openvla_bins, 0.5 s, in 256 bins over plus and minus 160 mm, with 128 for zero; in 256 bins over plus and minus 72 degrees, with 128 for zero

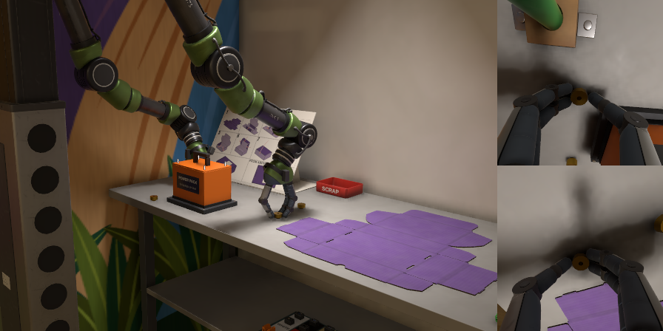R 84 135 1521, -1 97 22, 87 -10 48, 22, tips 0 -21 145, 12 18 146, -12 19 147. L -177 71 1799, -1 98 22, 70 16 -69, 23, tips 0 21 144, 12 -20 146, -12 -20 146. Base. Camera 1285, 1 -98 -22

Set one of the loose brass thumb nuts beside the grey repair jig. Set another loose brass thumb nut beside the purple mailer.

128 125 127 129 127 125 57 128 128 128 128 129 128 128 128 128 128 125 127 128 128 128 77 128 134 128 128 120 129 128 120 129 128 128 128
